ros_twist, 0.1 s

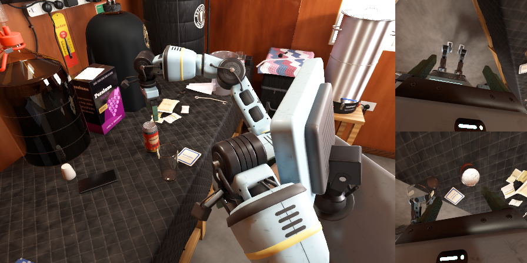R 402 -647 238, -1 1 -100, -1 -100 -1, 96. L 382 -36 300, -7 0 -100, 0 -100 0, 110. Camera 578 208 789, -32 -72 -61, -91 41 0

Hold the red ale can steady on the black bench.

right_twist: {linear: {x: 0.028, y: -0.055, z: -0.026}, angular: {x: 0.04, y: -0.02, z: -1.37}}
right_gripper: {position: 0.096}
left_twist: {linear: {x: 0.000, y: 0.000, z: 0.000}, angular: {x: 0.00, y: 0.00, z: 0.00}}
left_gripper: {position: 0.110}
